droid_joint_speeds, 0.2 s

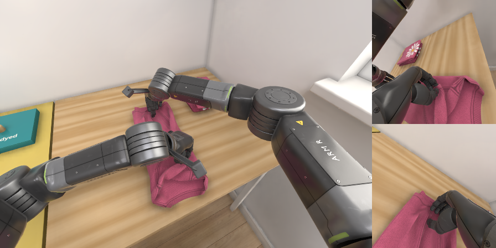R joints 95 10 -93 63 -118 54 -127, 679 21 17, -1 9 -100, 98 20 1, 21, tips 15 29 124, 21 65 125, 4 65 125, -12 66 121, -27 67 109. L joints 71 16 -69 118 41 -88 46, 420 -64 37, 0 0 -100, -76 65 0, 0, tips 17 -46 121, 22 -58 126, 5 -54 124, -12 -51 121, -27 -53 109. Torso joints 180. Base. Camera 162 -16 481, 67 -14 -73, -18 -98 3

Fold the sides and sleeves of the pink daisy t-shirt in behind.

[0.00, 0.00, 0.00, 0.00, 0.00, 0.00, 0.00, 0.77, 0.000, 0.000, 0.000, 0.000, 0.000, 0.000, 0.000, 0.000, 0.000, 0.000, 0.000, 0.000, 0.000, 0.000, 0.000, -0.01, 0.01, -0.01, 0.01, -0.01, 0.00, 0.00, 1.00, -0.011, 0.100, 0.040, 0.007, -0.074, 0.021, -0.001, -0.051, 0.015, 0.000, -0.055, 0.005, -0.010, -0.050, 0.005, 0.000, 0.000, 0.000, 0.00]
